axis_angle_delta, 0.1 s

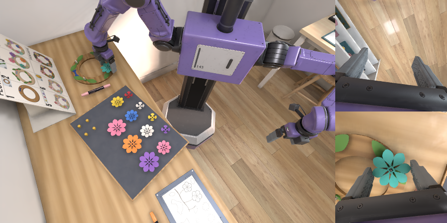R 125 -543 42, 0 0 -100, 44 90 0, 78. L 402 328 89, 0 0 -100, -11 99 0, 94. Base. Camera 721 -151 739, -48 -3 -88, -17 98 6

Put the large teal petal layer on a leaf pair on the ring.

right position: 0.0 0.0 -1.2; rotation: -0.78 0.01 -0.63 0.1; gripper: 7.6
left position: 0.0 0.0 0.0
base: 0.0 0.0 0.0
